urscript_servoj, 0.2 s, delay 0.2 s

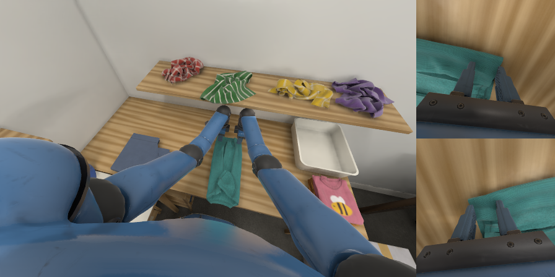R joints -16 45 42 0 -87 -78, 656 -53 820, 0 0 -100, -100 -6 0, 38. L joints -14 41 49 0 -90 -72, 648 69 820, 1 0 -100, 100 7 1, 39. Torso joints 661. Base. Camera 100 17 1576, 56 14 -82, 24 -97 0
servoj([-0.2749, 0.7862, 0.7411, 0.0032, -1.5271, -1.3572]) # right
rq_move(151) # right
servoj([-0.2529, 0.7215, 0.8604, -0.0022, -1.5763, -1.2528]) # left
rq_move(150) # left
set_torso([0.661])
set_base([0.000, 0.000, 0.0000])

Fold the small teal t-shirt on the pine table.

servoj([-0.2747, 0.7895, 0.7159, 0.0030, -1.5050, -1.3551]) # right
servoj([-0.2531, 0.7232, 0.8408, -0.0024, -1.5577, -1.2507]) # left
